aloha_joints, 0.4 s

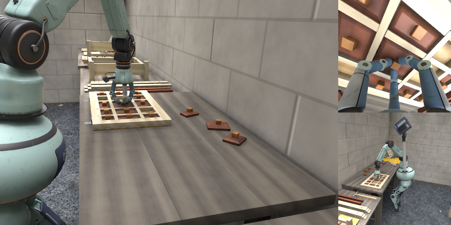R joints -51 39 103 -10 32 -32, 293 398 35, 0 3 -100, 0 100 3, 18, tips 0 -15 144, 17 8 145, -16 8 145. Torso joints 270. Base. Camera 125 -785 388, 29 90 -32, 96 -29 4
[-0.882, 0.680, 1.805, -0.169, 0.550, -0.552, 0.13, 0.000, -0.015, 0.144, 0.017, 0.008, 0.145, -0.016, 0.008, 0.145, 0.270, 0.000, 0.000, 0.000]

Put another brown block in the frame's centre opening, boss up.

[-0.884, 0.659, 1.808, -0.164, 0.568, -0.556, 0.17, 0.000, -0.017, 0.143, 0.019, 0.010, 0.144, -0.019, 0.010, 0.144, 0.270, 0.000, 0.000, 0.000]
